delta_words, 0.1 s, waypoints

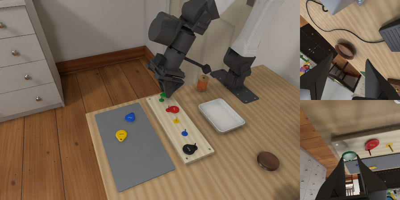R 58 420 489, -40 90 -19, 41 0 -91, 30. L 327 343 -65, -60 78 -21, 73 42 -54, 75. Camera 1225, 1 68 73, 100 -1 0

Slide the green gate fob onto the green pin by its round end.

R right 1 down 2 tipaway 0 close 5 L right 0
